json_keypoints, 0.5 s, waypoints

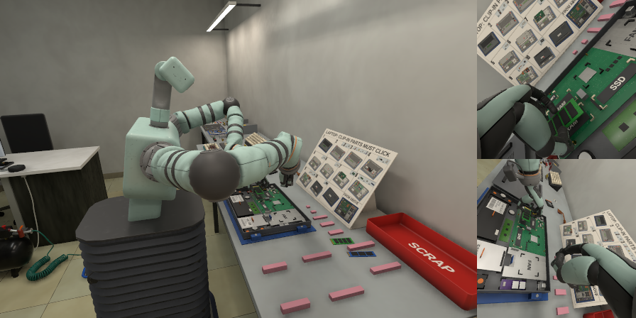R 452 -248 162, 0 0 -100, 58 82 0, 0, tips 28 66 80, 24 92 102, 5 34 53. L 444 23 46, 0 0 -100, -100 0 0, 15, tips 14 -19 91, 15 -57 92, 6 -37 54. Base. Camera 127 -943 534, 22 92 -32, 97 -25 -3
{"right": {"points": [451.5, -248.8, 282.0, 445.8, -256.7, 162.0, 457.3, -240.3, 162.1], "thumb": [27.9, 65.8, 79.7], "index": [24.1, 92.3, 102.0], "middle": [4.8, 33.8, 53.5]}, "left": {"points": [443.6, 22.4, 166.3, 426.4, 22.7, 46.3, 461.6, 22.7, 46.4], "thumb": [14.0, -19.4, 91.2], "index": [14.5, -57.0, 92.3], "middle": [5.5, -37.4, 54.2]}, "base": [0.0, 0.0, 0.000]}

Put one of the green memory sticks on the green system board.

{"right": {"points": [451.4, -248.7, 282.1, 445.7, -256.6, 162.1, 457.3, -240.3, 162.1], "thumb": [28.0, 65.6, 80.0], "index": [24.3, 92.5, 101.8], "middle": [4.7, 33.9, 53.9]}, "left": {"points": [442.2, 26.8, 146.0, 432.9, 21.8, 26.0, 453.1, 22.0, 26.2], "thumb": [13.9, -23.7, 89.7], "index": [15.3, -51.8, 90.5], "middle": [5.6, -37.4, 54.2]}, "base": [0.1, 0.0, 0.000]}
